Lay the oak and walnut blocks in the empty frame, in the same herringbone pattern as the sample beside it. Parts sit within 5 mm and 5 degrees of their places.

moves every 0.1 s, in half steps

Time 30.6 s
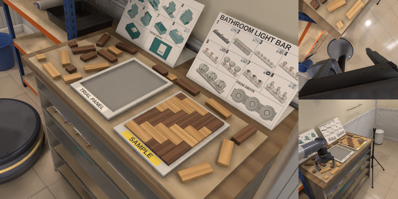C540 R369623513500600500522500402110e304540562

hold
B500497502
B498489508
B497479516
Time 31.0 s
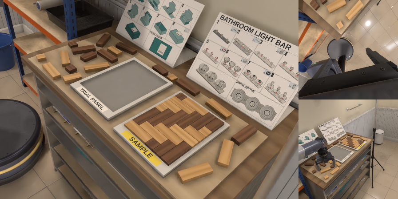C540 R370623512500600500524500403110e304540560

B495468523
B494459530
B493450537
B493444542
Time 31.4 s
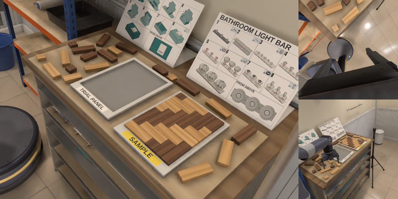C540 R375623503500600500531500405110e306540545

B493439545
B493436548
B492433550
B492434549
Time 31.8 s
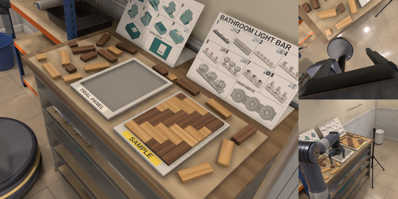C540 R388623487499600500546500411110e312540521

B492436547
B493440545
B493445541
B494451537
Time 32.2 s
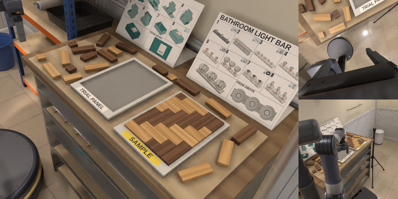C540 R401623476499600500558501418110e320540499

B495460529
B496469523
B497479516
B498490507
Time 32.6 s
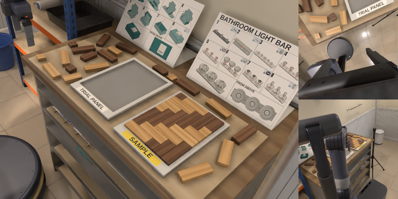C540 R407623471499600500563501422110e326540487

B500494502
B501490501
B503480503
B505469505
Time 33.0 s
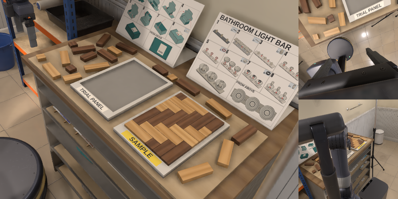C540 R410623470500600500563500422110e330540484

B506459506
B507452507
B508446508
B509441508
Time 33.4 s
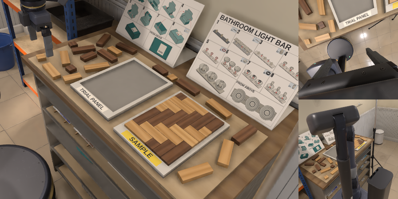C540 R425623458500600500565500424110e344540471

B509436509
B510433510
B510432510
B510433510
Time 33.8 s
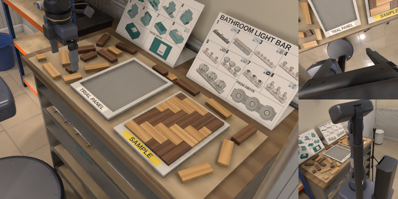C540 R450623439499600500567500426110e366540452

B510436509
B509439509
B508443508
B507449507
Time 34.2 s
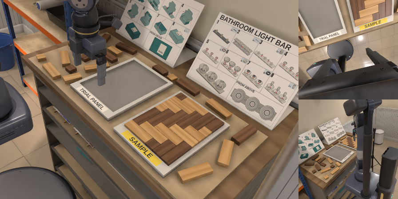C540 R470623425499600500569501427110e387540435

B507457506
B506466505
B504475504
B502484502
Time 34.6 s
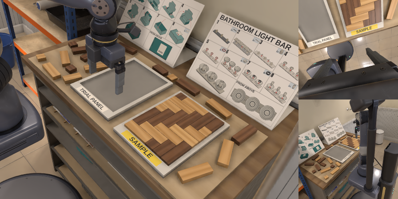C540 R482623418499600500570501428110e399540426

hold
hold
hold
hold
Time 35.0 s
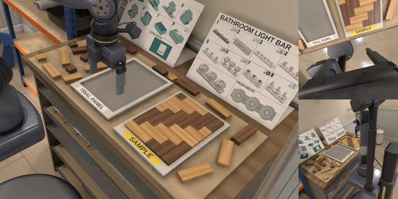C540 R482623418499600500570500428110e400540425

hold
R517510492500502500460
R537522483500506500460
R565538471500510500460
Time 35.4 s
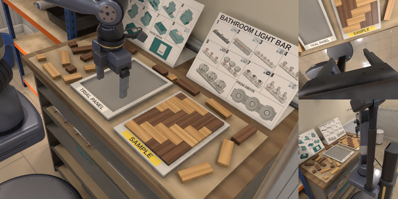C540 R487626415499600500568501426090e405541424

R586550462500512500460
R598558455500514500460
R603560452500516500466
R602560454499516498500
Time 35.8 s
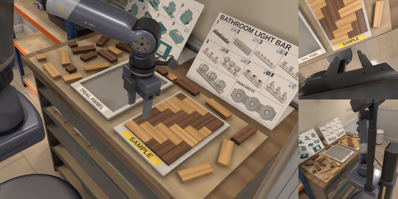C540 R508639405498600500559501419054e428547419

R601558453499516498500
R601558453499516498500
R603560452500516498500
R605564452500516498500
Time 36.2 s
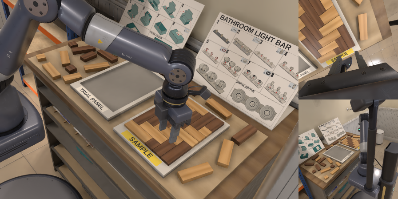C540 R530652395499600501549501413043e449561413

R602568454498514500500
R593568458498514500500
R579562464499512498500
R556546475499508498500
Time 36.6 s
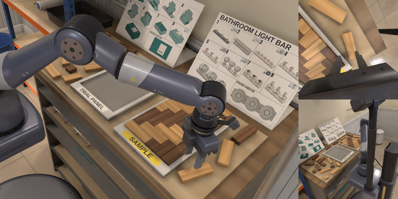C540 R547665387499600500542500409043e468583406

R535530484500506498500
R517512492
hold
hold
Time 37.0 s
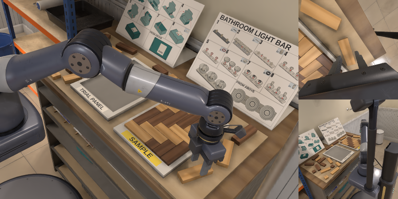C540 R552670385499600500539501408043e472591405

hold
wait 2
R498496501
hold
hold
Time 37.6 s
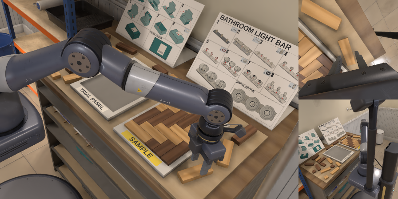C540 R552669385499600500539500408043e472591405

R498498501
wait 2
R495516503498500500500
R495532505498498500500
R497530505
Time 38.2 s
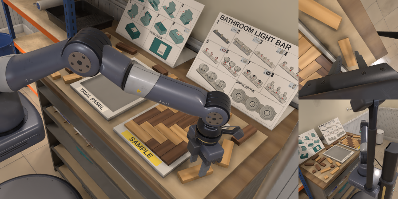C540 R551673385500600499540500408043e472591405

R498522501
R498516500
R498514500
R498508501
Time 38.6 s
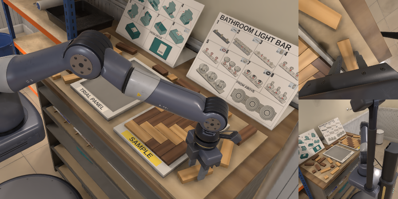C540 R551677385499600499540500408043e472592405

hold
hold
R498498500500500500460
R498498500500500500460
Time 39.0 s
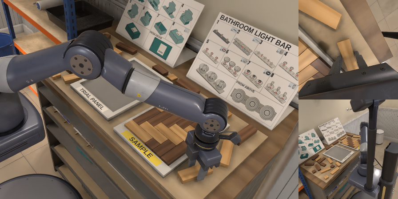C540 R551678386499600499540500408040e473593405

R498498500500500500460
hold
hold
hold
R498482501
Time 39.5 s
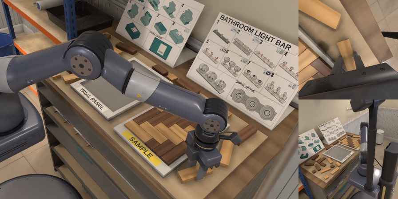C540 R551678385499600499540500408034e473593405

R498466501
R492452506500502500500
R484448515500506500500
R465450534500514500500
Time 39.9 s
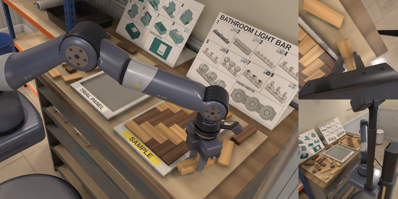C540 R549668388500600499537500407034e470587406

R443462554500520500500
R427478570500526500500
R416490580500532500500
R411498585500532500500
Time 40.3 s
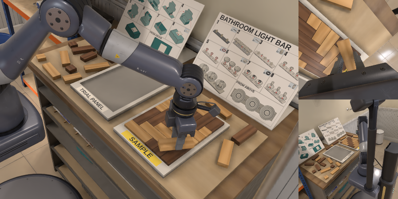C540 R534664403500600499517499401034e459570414

R411498583502532500500
R411498583502532500500
R413498583501532502500
R413500583501532502500
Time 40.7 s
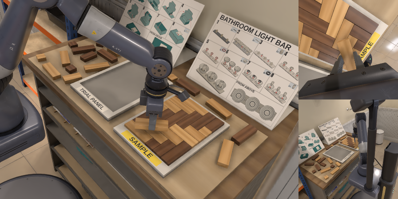C540 R515664422499600499493499400034e446557423

R415500582500532500500
R415498582500532500500
R413498583502532500500
R413498583502534500500
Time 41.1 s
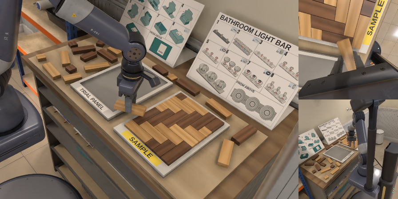C540 R499663437500600499472499404034e433550430

R416498580502532500500
R415500582502532500500
R415500582501532502500
R415504584501534502500
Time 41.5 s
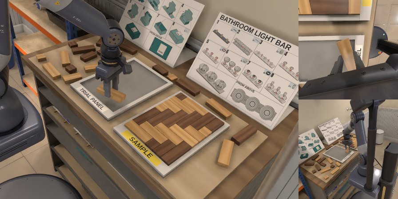C540 R478663458499600499447499415034e422546435

R415512582502532500500
R424516574500528500500
R434516564502526500500
R453514548502520500500
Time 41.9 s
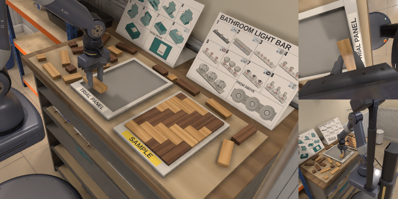C540 R462667473500600499430499428034e416544441

R472510530502512500500
R486504515
hold
hold
hold
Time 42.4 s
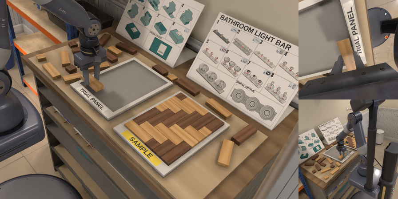C540 R460668476500600500428500431034e415544442

hold
R502500499
R503502497
hold
hold
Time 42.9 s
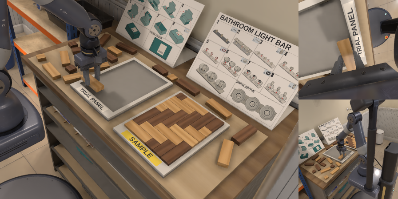C540 R460668475500600500428500431034e415545442

hold
R499508496
R498518493
R497524495
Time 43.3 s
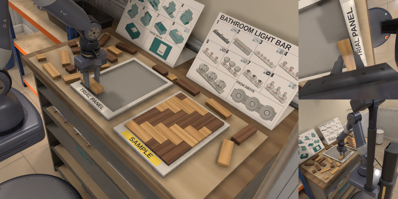C540 R460671475500600500428500431034e417545443

R497522497
R496518499
R496512499
R496508499
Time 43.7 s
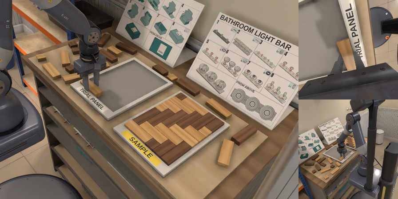C540 R459674475500600500428500431034e419546445

hold
hold
hold
R500500500500502500510
R500500500500502500509
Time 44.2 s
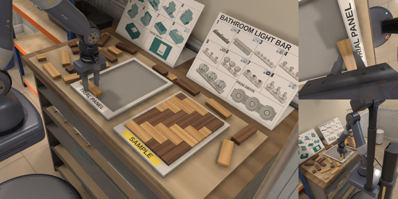C540 R459675475499600500427500431041e419546445

hold
hold
R500490498
R500476498
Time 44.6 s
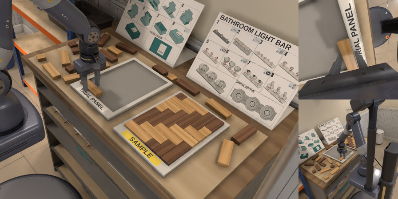C540 R459673475499600500427500431043e419546445

R498462501
R492454506
R482462520
R468482537
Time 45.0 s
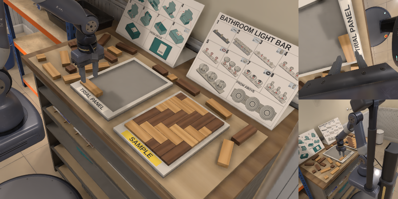C540 R456665478500600500427500431043e413544441

R453496554498498500500
R444500566
R441502572
R438504573
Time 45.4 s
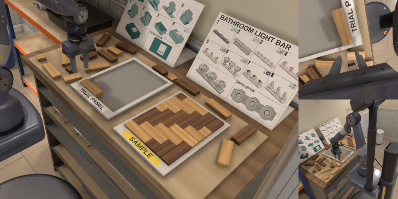C540 R444666493500600499428499431043e409544446

R441510570
R447514563
R458516551
R471512532
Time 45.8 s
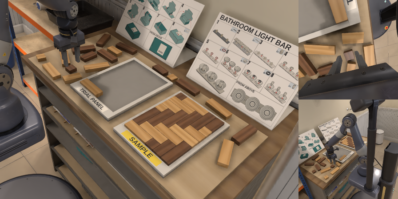C540 R434669505500600498428499431043e408546454

R485506517
hold
hold
R500500498
hold
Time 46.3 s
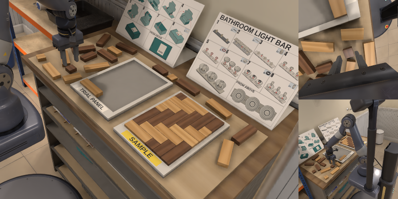C540 R433669507500600499428499431043e408547456

R499512498500498502500
R499532498501494502500
R499540498
R500530500500498500500
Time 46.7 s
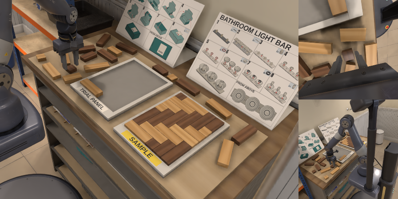C540 R432674506499600499430499429043e410549460

R500514500
hold
hold
R500498498500500500460
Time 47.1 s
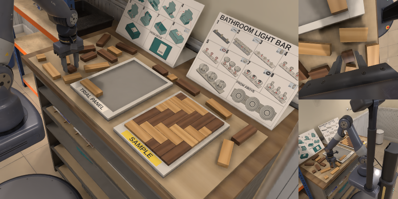C540 R432677507499600499430499429043e410549461

R500500498500500500460
R500500498500500500462
hold
hold
hold
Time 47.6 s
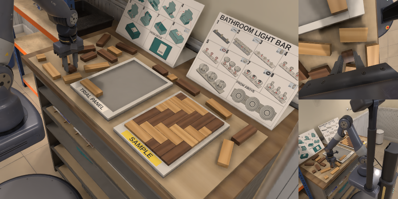C540 R432677507499600499430499429034e410549461

R500484498
R500468498
R506454493
R514448485
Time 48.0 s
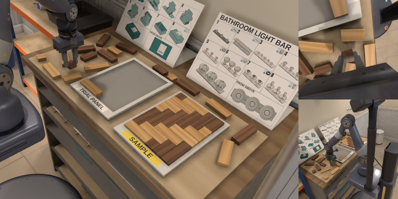C540 R433671506499600499430499429034e408547457

R530454464
R547464446
R563482431500502500500
R571494421
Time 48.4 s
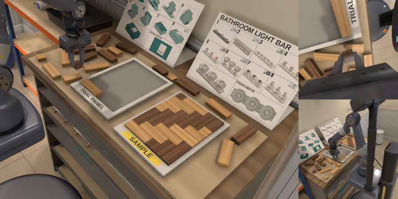C540 R444663494499600500429499429034e408544447

R575500416500502500500
R575500416
R575506416499502498500
R574512418
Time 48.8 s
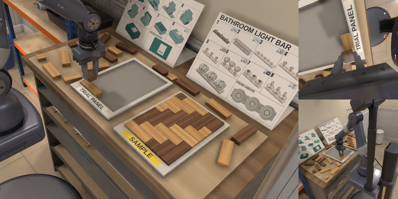C540 R460664476499600500428499430034e412544441

R569516424
R560518433
R543516451498502500500
R528510470
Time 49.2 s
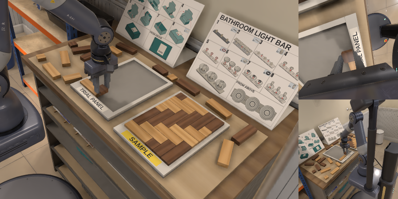C540 R471667463499600500428499431034e420545439

R512506486
R503502495
hold
hold
R498510501
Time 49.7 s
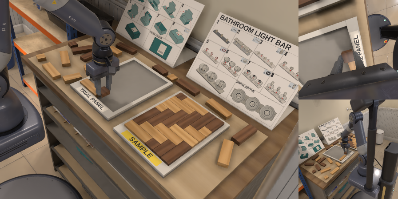C540 R472668462499600499428499431034e421546438

R496520501500500498500
R496524501
R496522501
R494518500
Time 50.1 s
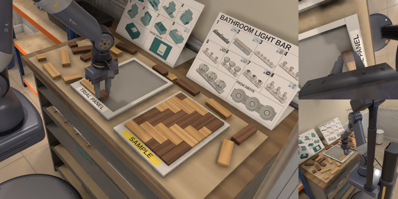C540 R472673462500600499428499431034e424547440

R494514499
hold
hold
hold
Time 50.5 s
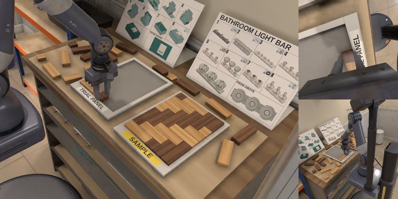C540 R471674462500600499428499431034e425547441

R498500500502500500510
R498500500502500500509
hold
hold
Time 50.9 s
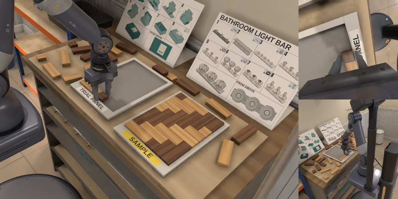C540 R471675462500600500428500431043e425547440

R500492500
R500476500
R497462503500498500500
R493456511500494500500
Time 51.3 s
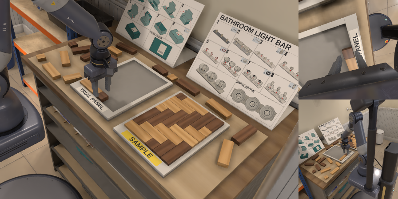C540 R471669463500600500429500430043e421546439

R488464530500486500500
R478484556500476500500
R469496583500466502500
R460500601500458502500
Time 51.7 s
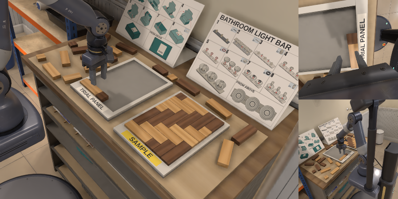C540 R466666474499600500441499419043e417545442

R456500610500452500500
R453500612500452500500
R456500610502454500500
R457500613502452500500
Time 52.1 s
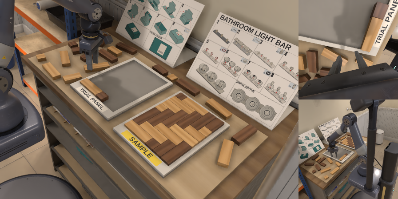C540 R456666502500600499477499403043e416547453

R455500612501450502500
R455500612501452502500
R458500611502452500500
R458504611502452500500
